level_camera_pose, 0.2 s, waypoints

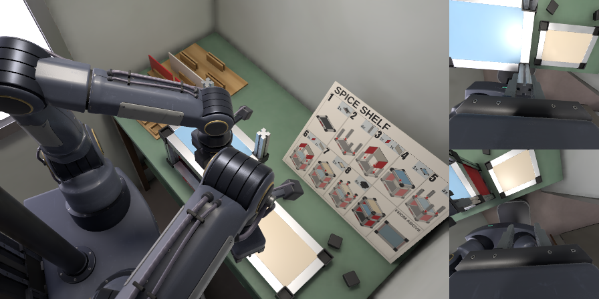R 15 601 193, 0 100 0, 41 1 -91, 42. L -19 718 392, 0 100 0, 64 0 -77, 25. Base. Camera 1746, 0 85 53, 100 0 0
R504650298500600500541501409042 L495679348500600500564500423025 B500500500

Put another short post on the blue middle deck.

R504650298500600500541500409042 L495682348500600500564500423000
